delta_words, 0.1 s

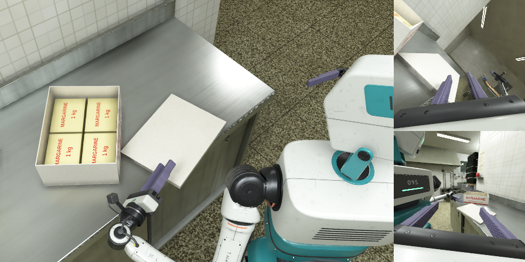R 485 897 820, -92 7 -40, -39 14 91, 128. L -4 1044 620, 45 3 89, 54 -81 -24, 46. Camera 2042, 7 81 59, 100 -9 0

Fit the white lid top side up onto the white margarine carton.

R right 0 L left 3 down 11 near 16 tipnear 2 ccw 1 tipright 9
